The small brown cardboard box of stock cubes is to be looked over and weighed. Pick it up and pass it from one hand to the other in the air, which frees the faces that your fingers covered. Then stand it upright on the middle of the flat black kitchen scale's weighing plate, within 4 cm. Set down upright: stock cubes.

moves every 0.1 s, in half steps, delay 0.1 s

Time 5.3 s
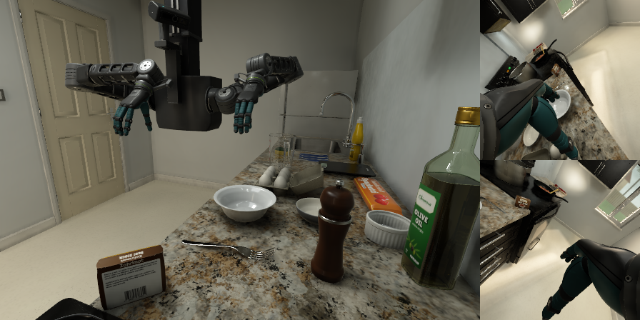C514 R412527444501600500466501406096t515488623i521606624m504606625r487607622e334482498 L504520431500600500532500595096t515512623i521394624m504394625r487393622e558465532

hold
B502500502
B508500509
B516500517
B524500526
B532499535
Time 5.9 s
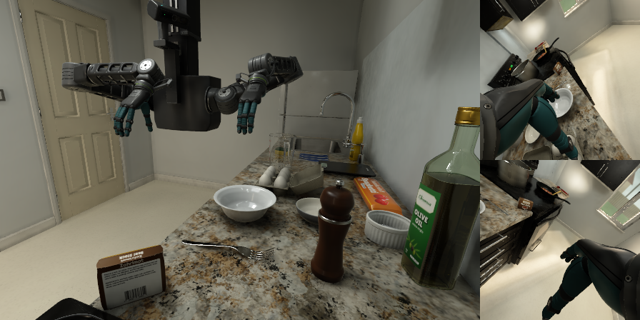C514 R415527440501600500470501405096t515488623i521606624m504606625r487607622e334482492 L507520430500600500529500596096t515512623i521394624m504394625r487393622e557465532

B539498543
B546497549
B552495555
B558492561
B562488566
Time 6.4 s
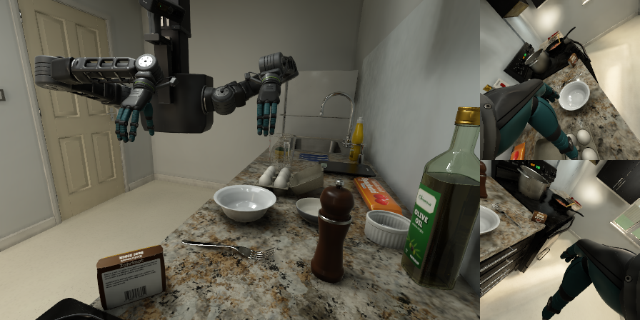C514 R427527417500600501487501401096t515488623i521606624m504606625r487607622e339482457 L520520423500600500512500599096t515512623i521394624m504394625r487393622e552465533

B565484569
B567481571
B568477572
B567472572
B564469571
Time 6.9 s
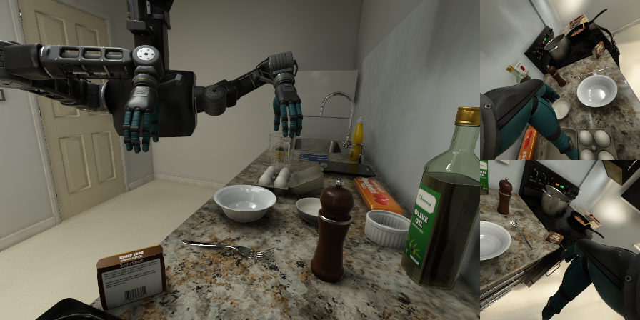C514 R445527388500600501513501401096t515488623i521606624m504606625r487607622e349482405 L533520417500600499486501599096t515512623i521394624m504394625r487393622e537465532

B560468570
B555467567
B549466562
B543467556
B537470551
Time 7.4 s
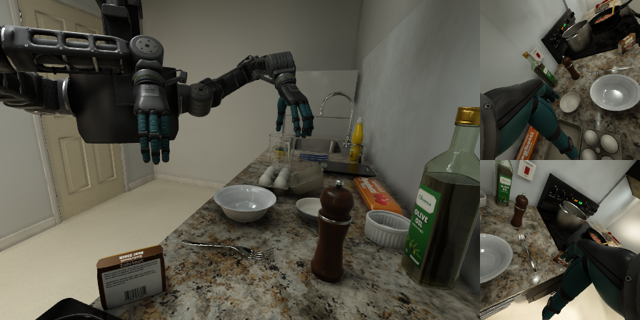C514 R459527367500600501537501407096t515488623i521606624m504606625r487607622e363482359 L536520417500600499462500593096t515512623i521394624m504394625r487393622e513465530

B530473544
B524476537
B518481528
B512487520
B506493511
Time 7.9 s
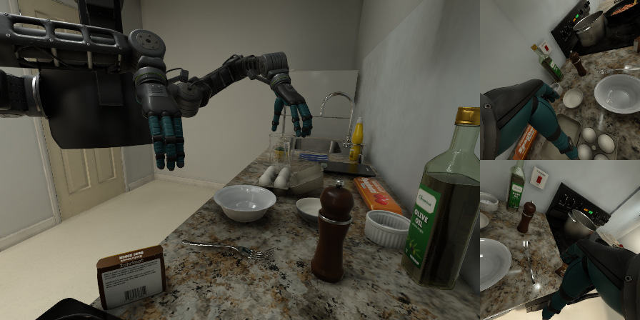C514 R465527359500600501549501413096t515488623i521606624m504606625r487607622e374482335 L535520419500600499449500586096t515512623i521394624m504394625r487393622e495465527

hold
hold
hold
hold
hold
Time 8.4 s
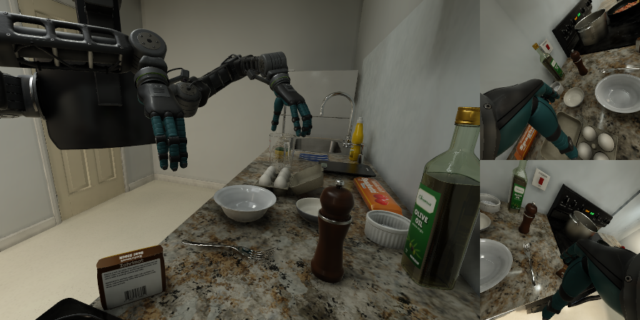C514 R466527359500600501551501414096t515488623i521606624m504606625r487607622e375482333 L536520420500600500448500586096t515512623i521394624m504394625r487393622e493465527

R498498487502500496500t500510501i500490501m500489500r500489500
R494498470504500492500t500512501i500488501m500488500r500488500
R487498448508500484500t500513501i500487500m500488500r500489500
R482498430511500477500t500512500i500489500m500488500r500489500
R476502414512502472500t500508501i500496501m500497500r500493500
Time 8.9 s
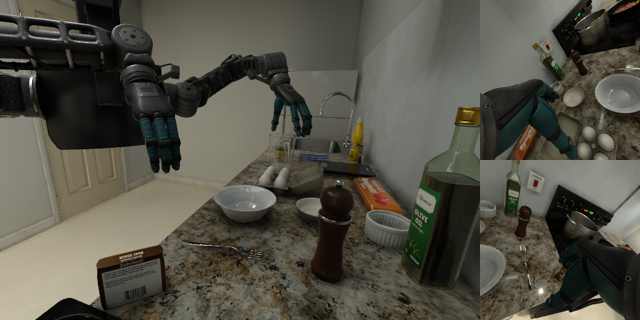C514 R465526351508600505551500414075t515502625i521591625m504593625r488593622e368484330 L535520420500600500448500586096t515512623i521394624m504394625r487393622e493465527

R469508409514502471500t500503500i500496500m500497500r500497500
R462516409514500468500t500506500i500496500m500498500r500498500
R456524411514500468500t501517498i500490499m500494499
R449534418514500468500t500502500i500498500m500498500
R443542427515500470500t500494500i500503500m500499500
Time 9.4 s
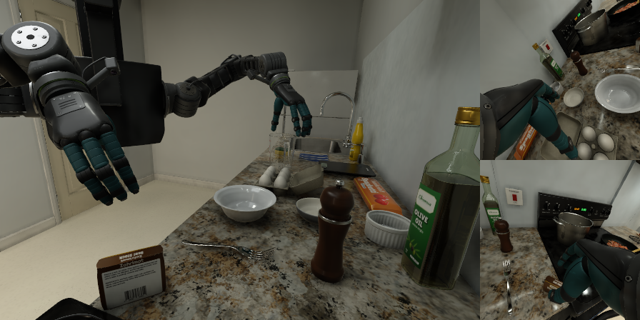C514 R456530328535592517549497413050t516517624i521580625m504585625r488587622e340496324 L535520420500600500448500586096t515512623i521394624m504394625r487393622e493465527

R444548442514502471500
R449546453511502475500
R462536468509500481500
R474524481506500488500
R489512491
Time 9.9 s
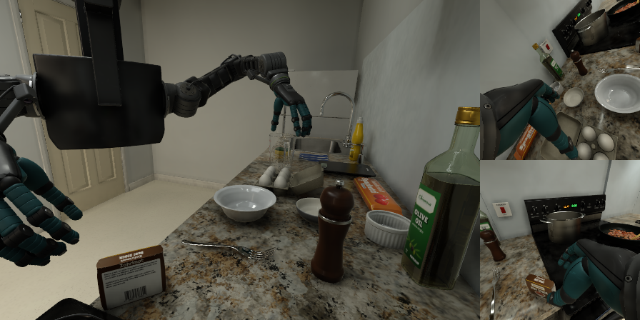C514 R444540315555580525548495413062t515508625i521585626m504585625r488586622e315508328 L535520420500600500448500586096t515512623i521394624m504394625r487393622e493465527

hold
R500500500
hold
R500502500t500505500i500495500m500495500r500495500
R507508500
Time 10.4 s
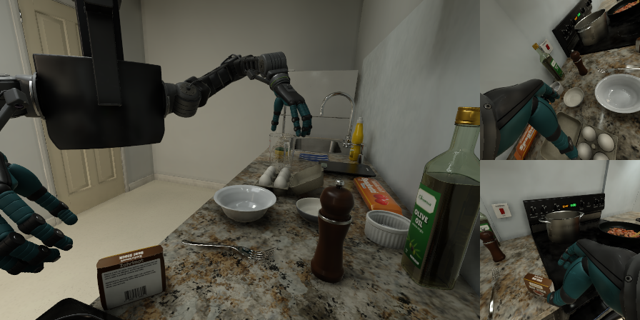C514 R443541315556579526548495412062t515508625i521585626m504585625r488586622e313509329 L535520420500600500448500586096t515512623i521394624m504394625r487393622e493465527

R513518501i500495500m500495500r500495500
R522532504t500501500i500499500m500499500r500496500
R529546506500498497500t500506500i500497500m500498500
R534552510t500502500i500499500
R534552513t500504500i500496500m500498500r500494500
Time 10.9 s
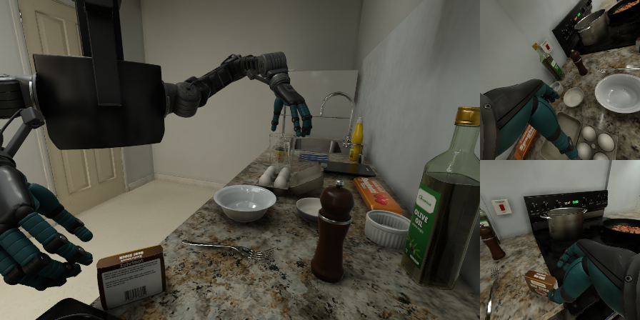C514 R448549316556578527549495413049t515515625i521579626m504579625r488579622e317512328 L535520420500600500448500586096t515512623i521394624m504394625r487393622e493465527

R531542512t500504500i500495500m500496500r500495500
R524532510i500495500m500495500r500495500
R515522507t500504500i500494500m500495500r500495500
R509514506t499504500i500494500m500495500r500495500
R504506502t499505500i500494500m500495500r500495500
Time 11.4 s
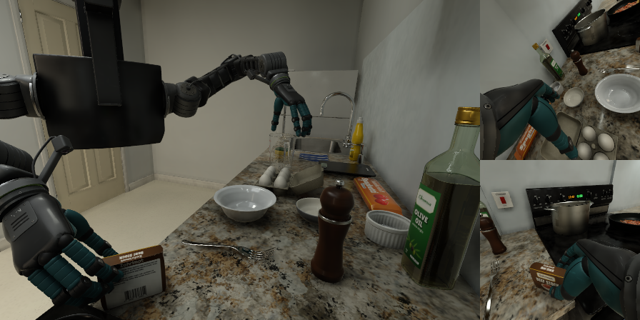C514 R455558318556578527549495413037t516520625i521571626m504573625r488571622e324518327 L535520420500600500448500586096t515512623i521394624m504394625r487393622e493465527

Rt500505500i500494500m500495500r500495500
R500500500t500505500i500494500m500495500r500495500
Rt500505500i500494500m500495500r500494500
Rt500505500i500494500m500495500r500494500
Rt500501499i500499499m500495500r500494500
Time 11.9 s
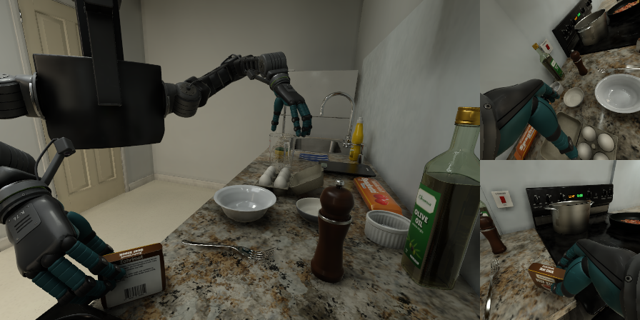C514 R455559318556578526549494413023t515527625i521563626m504565625r488563622e325519327 L535520420500600500448500586096t515512623i521394624m504394625r487393622e493465527

Rm500495500r500499500
Rt500501499m500495500
Rt500506499i500496499m500500499r500498499
Rt501513497i500493498m500499498
Rt501519495i500490498m500497498r500497499
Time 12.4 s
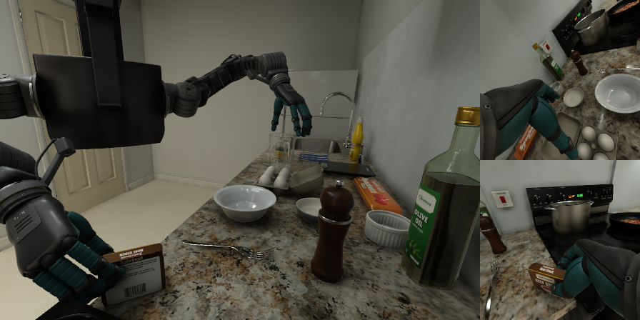C514 R455559318556578526549495413021t515526624i521562625m504561625r487560622e325519327 L535520420500600500448500586096t515512623i521394624m504394625r487393622e493465527

Rt501519495i499490497m500495498
Ri499489497
hold
Rr500497499
hold
R500498500 L499500498t500495501i500505501m500506500r500506500
R500492500 L494498492497500502500t500489501i500512501m500512500r500512500
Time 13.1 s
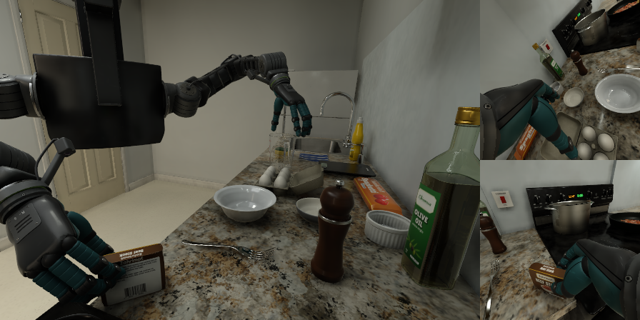C514 R455559319556578526549494413019t516528624i521562626m504561625r487559622e325519327 L535520420500600500448500586096t515512623i521395624m504394625r487393622e493465527

R502482499e502484496 L488496479495500506500t500488501i500514501m500512500r500512500
R507466503 L479490463491498511500t500487500i500511500m500512500r500512500
R516454508500498500500 L468488449489498515500t500497500i500501500m500501500r500506500
R530448521500494500500 L463484438487498519500t500487500i500506500m500504500r500506500
R546444531500490500500 L458484431483496522500t500496500i500504500m500505500r500504500
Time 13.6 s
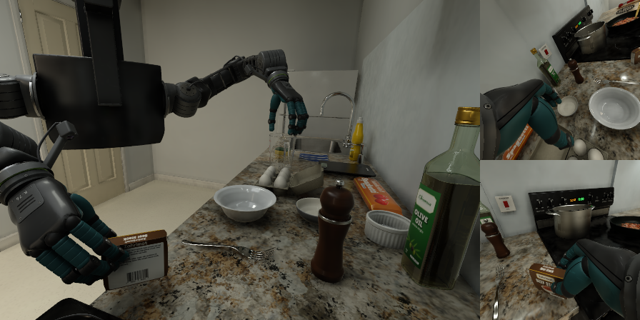C514 R457551320556578527549495413019t516528624i521562626m504561625r487559622e326515326 L529518411491599493447501585073t515496624i521410626m504408625r488410622e497467524

R562444542498488501500 L461482427482496523500t500497500m500505500
R570446551500488500500 L461480427482498523500t500496500i500502500
R571448558500486500500 L462480426481498521500t501486499i500507500m500503500e548532461
R569450562500486500500 L462480426481496521500t500501500i500500499m500501500e547536456
R561454562500488500500t500517495 L464480430483496522500i500498500e548546454
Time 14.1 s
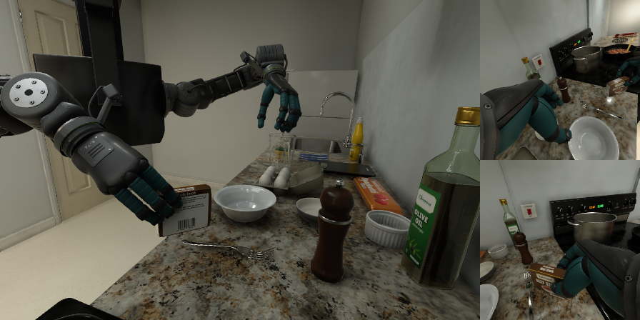C514 R474537333552579533559494420019t516528624i521562626m504561625r487559622e342510324 L518513391471593476444504583051t516483624i521418626m504415625r488414622e510474515

R553458560500488500500 L471482435485498520500e539534455
R547460560500488500500 L476482439484498519500e523498459
R543462560500488500500 L476480439484498516500e509464461
R533468553500490500500 L480484448488498514500t500501500
R522478538 L485488462491498511500
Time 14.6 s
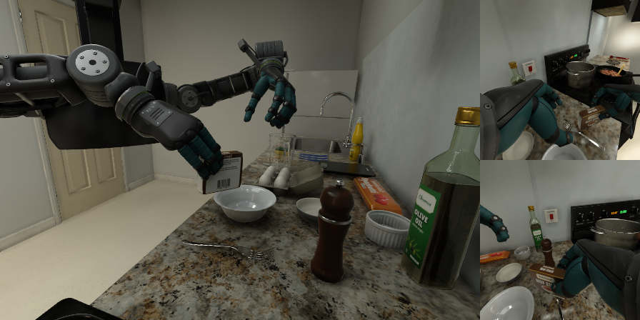C514 R488526349548579539568495427019t515528624i521562626m504561625r487559622e359504325 L510507374457583464442505581061t515491625i521415626m504414625r488414622e518477503

R511488522500498500500 L492492479493498507500
R504494509
L499500498
hold
Lm500501500r500501500
L499506498t500496500i500504500m500505500r500505500
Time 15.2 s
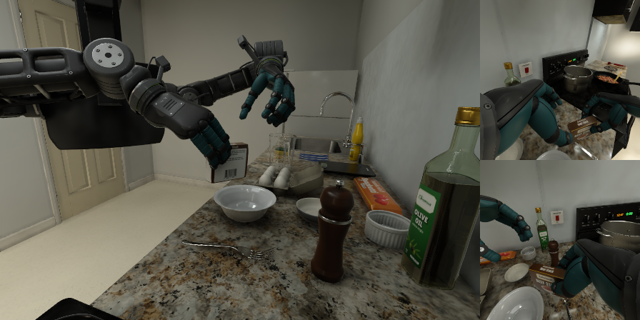C514 R490524353547579539569495428019t515528624i521562626m504561625r487559622e363502326 L509506370454579461441505580062t515491625i521415626m504414625r488414622e518472500

Rt499517495i500488496m500496499r501497499 L496512498501502502500
L491522494t500496500i500504500m500505500r500505500
R500500500 L486534488501502504500t500496500i500504500m500503500r500503500
L481544484501502504500i500502500m500501500
L477546482500502503500t500491499i500505499m500503499
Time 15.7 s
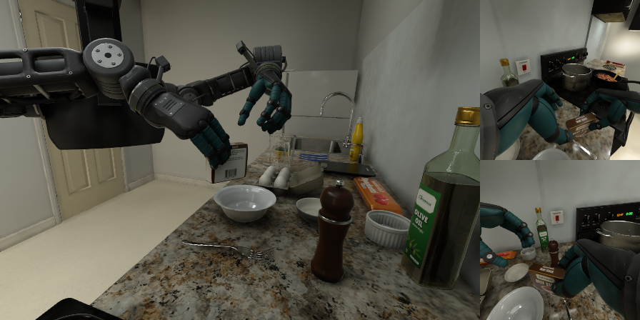C514 R490524353547579539569495428019t515528624i521562626m504561625r488559622e363502326 L507511368452579462442504581052t515487625i521420626m504421625r488420622e519472498

L474544481500502503500t500498500i500502500m500502500
L476542480m500501500r500501500
L481534484t500497500i500505500m500504500r500505500
L484526487m500505500
L487518492t500495500i500506500m500505500r500505500
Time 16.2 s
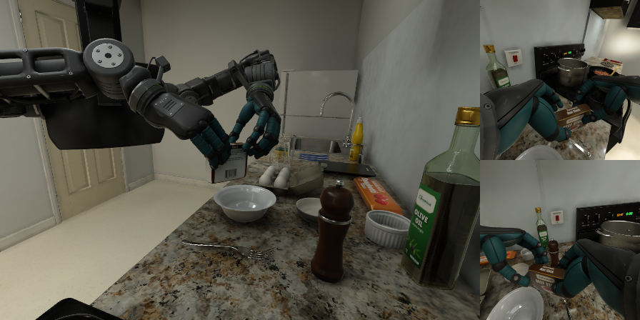C514 R490524353547579539569495428019t515528624i521562626m504561625r488559622e363502326 L501522363450578462443503582043t515482624i521424626m504424625r488422622e519466490

L491512494t500496500i500505500m500505500r500505500
L496506498t500496500i500505500m500505500r500505500
Lt500496500i500505500m500505500r500505500
L500500500t500496500i500502500m500505500r500505500
Lt500496500i500499500m500505500r500505500
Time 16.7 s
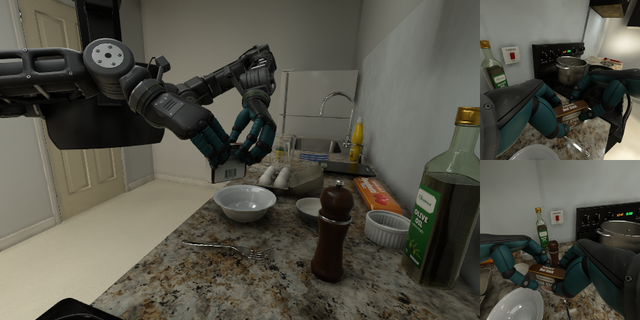C514 R490524353547579539569495428019t515527624i521561625m504561625r488559622e363502326 L499525362450578462443503582028t515475624i521432626m504432625r488431622e518462487

Lt500496500i500499500m500505500r500505500
Lt500496500m500499500r500505500
Lt499495500m500499500r500505500
Lt500496499i500504499m500503499r500503500
Lt501490496i500507498m500506498r500503499
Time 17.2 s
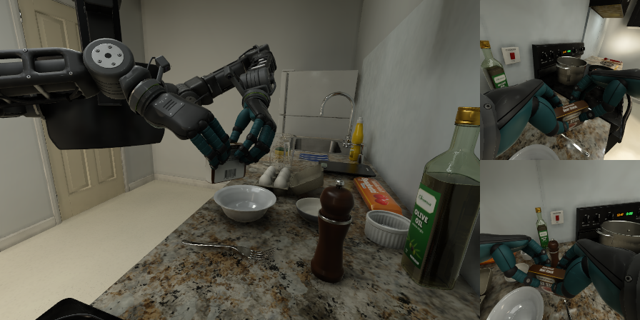C514 R490524353547579539569495428019t514527624i521561625m504561625r488559622e363502326 L499525362450578462443503582022t515470625i521432626m504434626r488438622e518462487

Lt501484494i500510497m500507498r500504498
Li500508498m500505498
Rt501518495i499489496r500497499
Lr501502499
hold
hold
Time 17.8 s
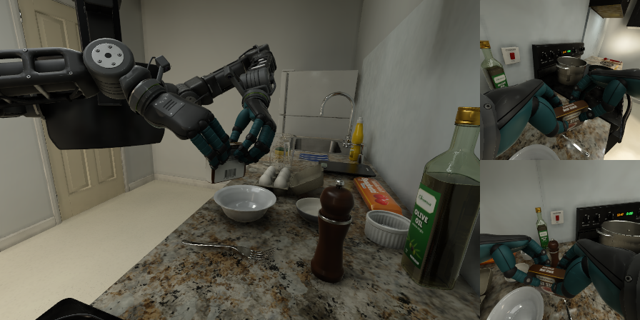C514 R490524353547579540569495428019t514527624i521561625m504561625r487560622e363502326 L499525362450578462443503582019t516469624i521434625m504436625r488438621e518462487

Rt501512497i500492497m501498499r500498499
Rt500504499i500498499m500499499r500499500
Rt500499500i500501500m500501500r500501500
Rt500497500i500503500m500503500r500504500
Rt500495500i500506500m500507500r500507500
Rt500489500i500514500m500513500r501511500
Rt500493500i500511500r500510500
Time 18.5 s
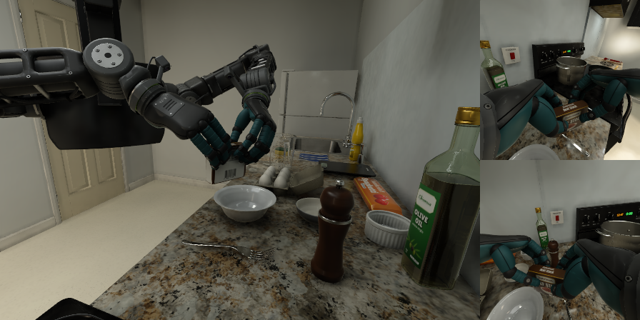C514 R490524353547579539569495428026t514524624i521565625m504565625r487564622e363502326 L499525362450578462443503582019t516469624i521434625m504436625r488438621e518462487

Rt501497500i500506500r500509500
Rt501501500r500505500
hold
R499498498t500495500i500506500m500506500r500507500
R495492496t500487500i500513500m500514500r500514500
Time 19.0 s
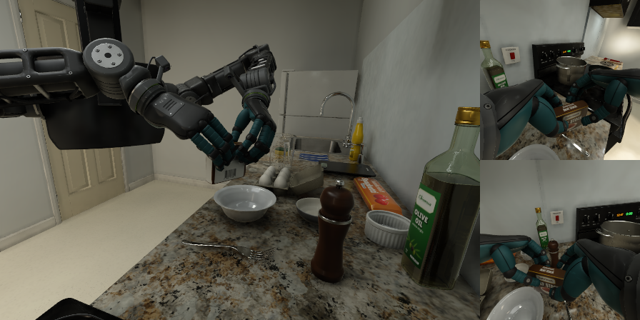C514 R490524353547579539569495428043t515518624i521576625m504575625r488576622e363502326 L499525362450578462443503582019t516469624i521434625m504436625r488438621e518462487

R489482491i500512500
R481470484t500492500 Lt500485496i499509498m500506498r500501500
R472460478500498500500
R456456473 L502500503
R440456467 L509500509500498500500
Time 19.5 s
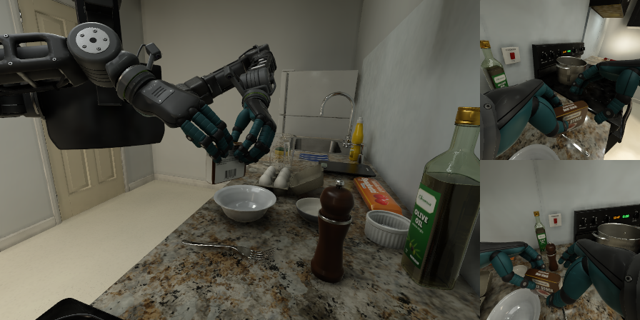C514 R486518350547579540569495428070t515504625i521589626m504589625r487590622e359500325 L499525362450578462443503582019t516469624i521434625m504436625r488438622e518462487

R426462462 L522500524500492500500e496510530
R419468462 L536500540500488500500e493520552
R421476465 L552500556500484500500e488530570
R429480469 L560500567500482500500e476520576
R447484477 L565500574502480499500e462498574
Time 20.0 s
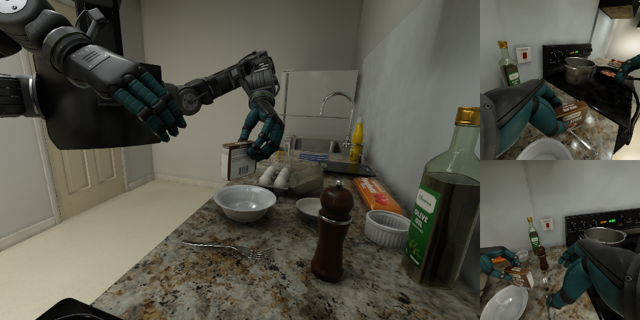C514 R467509341547579540569494428070t515504625i521589626m504589625r487590622e340498324 L506525370453578458436503577019t516469624i520434625m504436625r488438622e517467497

R465490486 L570500578502480499500e450480565
R484496492 L574502580502478499500e445476561
L575502581502476499500e446482556
R500500500 L574502583502478499500e448490552
L575502581502478499500
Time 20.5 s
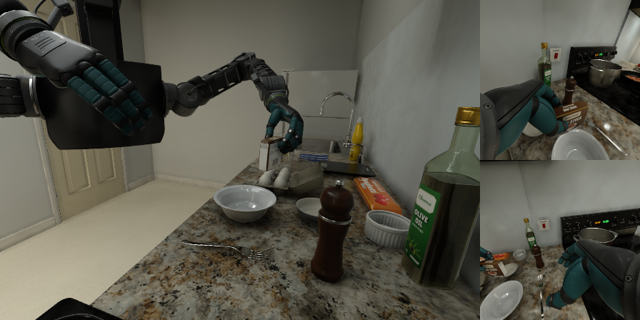C514 R458506337547579540569495428070t515504625i521589626m504589625r487590622e332497324 L525525390462578450423503563019t516469624i520434625m504436625r488438622e504464515

L575502581502478499500
L574502580500478500500
L574504580500476500500t499485495
L572506581502476499500
L572506581502478499500
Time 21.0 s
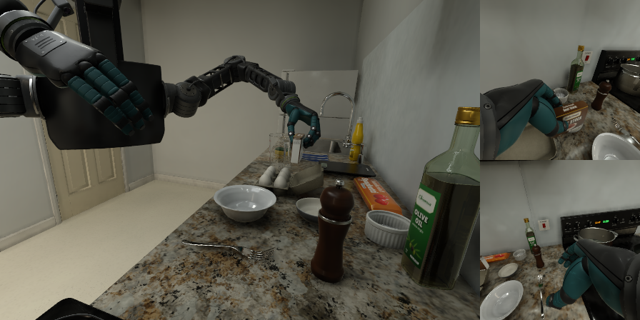C514 R458506337547579540570495428070t515504625i521589626m504589625r487590622e332497324 L545526412474578444411503546019t515469624i520434625m504436625r488438622e493465526

L572506581502478499500
L574506580502478499500
L574508580502478499500
L574508580500476500500
L572510581500476500500
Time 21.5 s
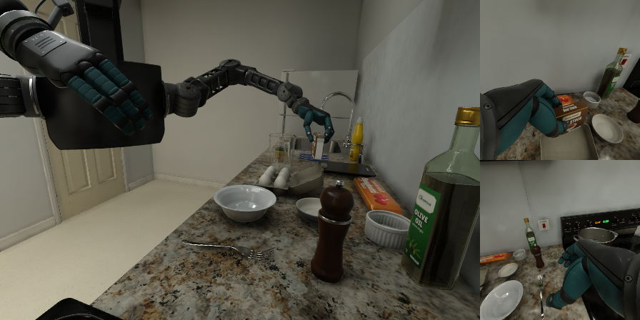C514 R458506337547579540569495428070t515504625i521589626m504589625r487590622e332497324 L565528433486579440404503527019t515469624i520435625m504436625r488438622e488469532

L571510579500478497500e497502502
L573512578502478499500
L574514580502476499500
L573516578502476499500
L570518578502478499500
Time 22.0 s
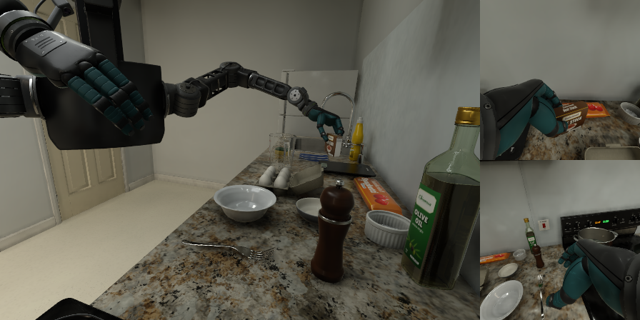C514 R458506337547579540569495428070t515504625i521589626m504589625r487590622e332497324 L585531455499579439400504506019t515469624i520435625m504436625r488438622e487471533

L572522577499478498500
L572524577499476498500
L572528577502476499500
L569532576502478499500
L565538571502478499500
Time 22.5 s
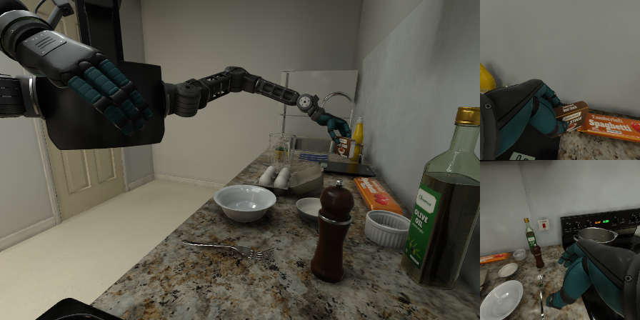C514 R458506337547579540569495428070t515504625i521589626m504589625r487590622e332497324 L605538476512579440401504485019t515469624i520435625m504436625r488438622e493477532

L556546561502480499500
L545550549502484499500
L530548532500488500500
L517544517500492500500
L507536507
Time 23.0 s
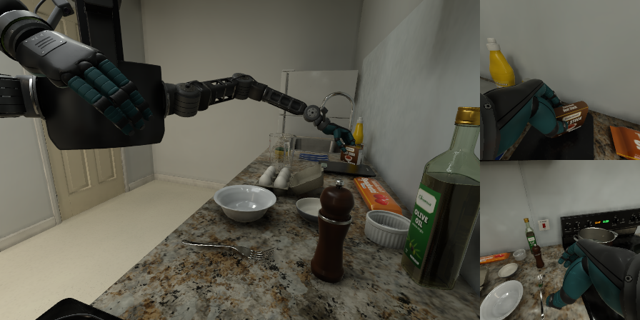C514 R458506337547579540569495428070t515504625i521589626m504589625r487590622e332497324 L618549490521580443405505470019t515469624i520435625m504436625r488438622e500485529

L501526502
L500514500
L500510500
hold
hold
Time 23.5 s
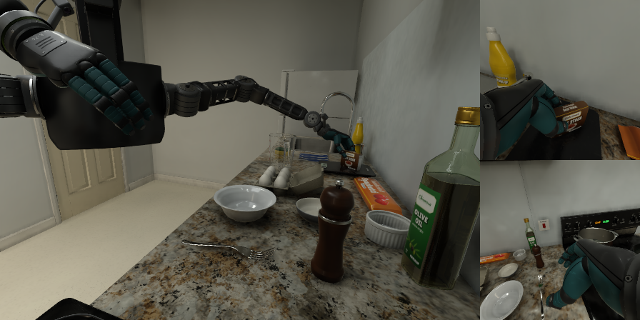C514 R458506337547579540569495428070t515504625i521589626m504589625r487590622e332497324 L620555491523579444405505469019t515469624i520435625m504437625r488438622e502487528

Lt500489497i500507498m501504498r499501500
Lt500496499i500503499m500502499r500501500
Lt500501500i500499500m500499500r500499500
Lt499502500i500496500m499497500r501496500
Lt499504500i500495500m500495500r500494500
